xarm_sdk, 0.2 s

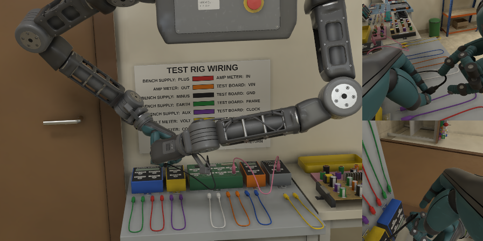R 111 163 157, 86 -1 -51, 0 100 -1, 12, tips 15 28 124, 15 66 125, 6 44 74, -10 40 66. L 160 164 139, -50 -1 -87, -1 100 0, 0, tips 15 -35 124, 16 -57 125, 7 -45 63, -10 -43 55. Base. Camera -1296 153 610, 97 -3 -23, -4 -100 -4
right.set_servo_cartesian([110.8, 163.4, 157.2, -178.6, 59.5, -178.9])
right.set_gripper_position(105)
right.move_thumb(15.3, 27.9, 124.3)
right.move_index(15.2, 65.8, 125.3)
right.move_middle(6.5, 43.7, 74.0)
right.move_ring(-10.0, 40.3, 66.0)
left.set_servo_cartesian([160.1, 163.8, 138.7, -179.7, -29.9, -179.5])
left.set_gripper_position(4)
left.move_thumb(15.2, -35.4, 124.2)
left.move_index(16.0, -56.7, 125.4)
left.move_middle(6.8, -45.1, 63.2)
left.move_ring(-9.9, -42.9, 55.5)
base.move(0.0, 0.0, 0.0)

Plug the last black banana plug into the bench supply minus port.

right.set_servo_cartesian([132.1, 163.9, 146.2, -178.6, 59.5, -179.0])
right.set_gripper_position(52)
right.move_thumb(15.3, 31.7, 124.3)
right.move_index(15.2, 60.8, 125.3)
right.move_middle(6.4, 43.8, 74.1)
right.move_ring(-10.0, 40.3, 65.7)
left.set_servo_cartesian([161.1, 164.0, 138.9, -179.7, -29.9, -179.5])
left.set_gripper_position(0)
left.move_thumb(16.1, -45.1, 121.3)
left.move_index(17.5, -47.6, 122.1)
left.move_middle(6.8, -45.1, 63.1)
left.move_ring(-9.9, -42.1, 56.3)
